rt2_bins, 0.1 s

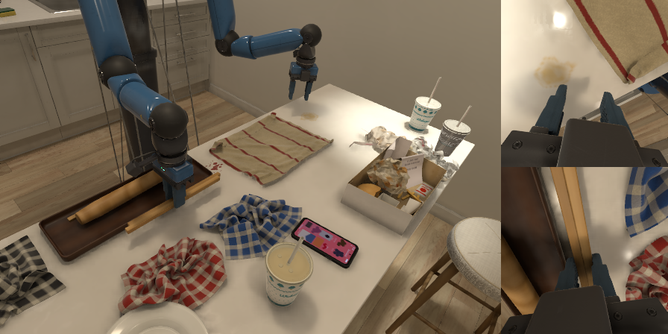R 551 -315 977, 1 0 -100, 100 -1 1, 23. L 446 345 1012, 1 0 -100, -71 -70 0, 50. Base. Camera 1043 -650 1560, -49 61 -63, 73 67 9

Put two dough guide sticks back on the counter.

0 126 144 130 128 128 128 205 128 128 128 128 128 128 120 128 128 128
